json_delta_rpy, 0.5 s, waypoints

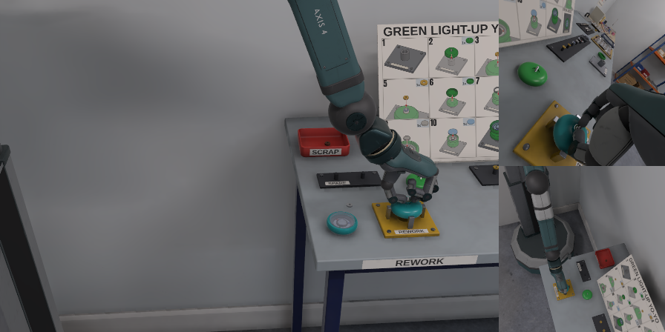R 676 -80 41, 5 -1 -100, 99 -15 5, 1, tips 18 35 106, 19 56 108, 7 45 63. Camera 263 -808 627, 14 83 -53, 98 -17 -2

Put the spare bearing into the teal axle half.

{"arm": {"position": {"x": 0.9, "y": 0.2, "z": -2.4}, "rotation": {"roll": -0.1, "pitch": 0.1, "yaw": -0.1}, "grip": 0.11, "thumb": {"thumb_x": 0.0, "thumb_y": -7.7, "thumb_z": 1.9}, "index": {"index_x": -0.4, "index_y": 7.2, "index_z": 0.1}, "middle": {"middle_x": 0.0, "middle_y": -0.5, "middle_z": 2.0}}}
